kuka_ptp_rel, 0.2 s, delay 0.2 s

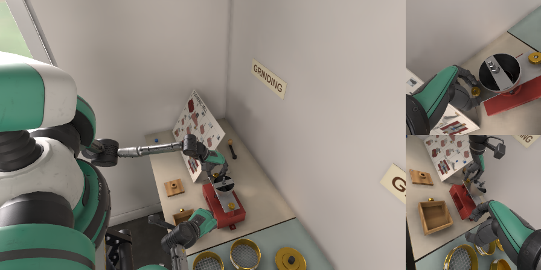R joints 50 45 -93 124 8 -51 60, 342 5 139, 14 11 -98, 75 63 18, 35, tips 15 22 124, 23 72 125, 7 72 125, -10 41 66, -21 39 60. L joints 8 28 -18 105 13 -69 27, 484 225 124, 0 1 -100, -100 -5 0, 32, tips 14 -23 124, 23 -70 126, 6 -70 125, -10 -40 66, -21 -39 59. Torso joints 407. Base. Camera 220 -404 906, 24 73 -64, 94 -33 -2

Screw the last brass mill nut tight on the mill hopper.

R: PTP_REL {A1 -0.06, A2 0.14, A3 -0.01, A4 0.05, A5 -0.10, A6 0.12, A7 0.04}
R: GRIP(35.3)
L: PTP_REL {A1 0.50, A2 -6.14, A3 -0.58, A4 -0.63, A5 -13.79, A6 -7.55, A7 14.73}
L: GRIP(31.8)
